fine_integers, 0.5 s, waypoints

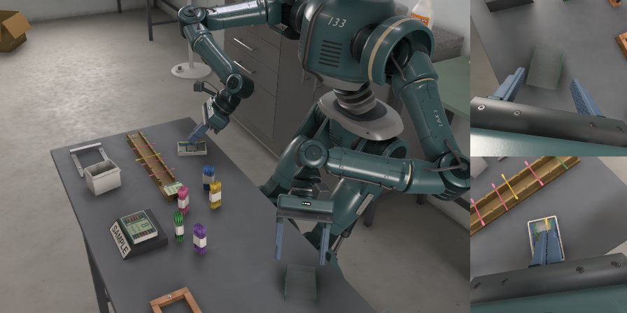R 457 -99 35, 59 -25 -77, -39 -92 0, 0. L 468 432 50, 40 50 -77, 81 -59 3, 78. Base. Camera 920 930 734, -42 -71 -56, -87 49 3
45728,-9901,3520,27827,-5607,9960,36,46760,43218,4993,-24137,-12373,-8928,7753,0,0,0

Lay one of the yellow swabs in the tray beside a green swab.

45771,-10010,2510,27827,-5605,9957,0,46761,43234,5006,-24135,-12373,-8928,7753,-6,-7,-1
